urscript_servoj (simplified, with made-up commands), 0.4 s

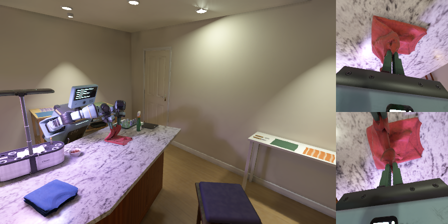R joints 150 18 -95 68 -64 88 -39, 601 -59 152, 11 23 -97, 99 1 11, 6. L joints 138 20 -75 71 103 -93 -34, 602 57 153, 11 -34 -93, 99 2 11, 4. Torso joints 311. Base. Camera 1607 -1334 727, -32 92 -25, 94 34 5
right: servoj([2.6141, 0.3057, -1.6586, 1.1882, -1.1206, 1.5317, -0.6816])
right: rq_move(240)
left: servoj([2.4067, 0.3517, -1.3099, 1.2417, 1.8063, -1.6210, -0.5973])
left: rq_move(245)
set_torso([0.311])
set_base([0.000, 0.000, 0.0000])

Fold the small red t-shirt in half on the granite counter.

right: servoj([2.5583, 0.2677, -1.6751, 1.1020, -1.1814, 1.4702, -0.7434])
right: rq_move(239)
left: servoj([2.3682, 0.3185, -1.3272, 1.1530, 1.7324, -1.5730, -0.6992])
left: rq_move(239)
set_base([0.000, 0.000, 0.0001])
